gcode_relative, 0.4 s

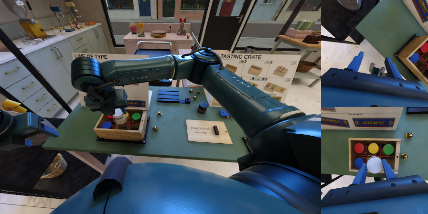R 430 45 156, 33 -5 -94, -14 -99 0, 43. L 397 292 149, 31 6 -95, 17 -99 0, 62. Base. Head -19 46. Camera 106 -26 476, 66 -23 -72, -32 -95 0

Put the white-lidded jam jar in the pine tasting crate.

T1 G91 G1 X-1.4 Y12.7 Z0.4 A0.0 B0.0 C0.0 S32.8
